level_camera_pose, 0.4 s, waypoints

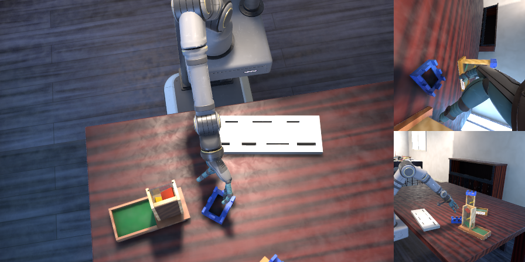R 3 1278 354, -41 80 -44, 78 5 -63, 81, tips 12 -10 103, 17 86 105, 3 89 105. Base. Camera 1398, -3 92 39, 100 3 0
R501819339459580456578505437081t500500500i500500500m500500500 B500500500

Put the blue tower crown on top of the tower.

R508833337468577444587500450081t500499500i500503499
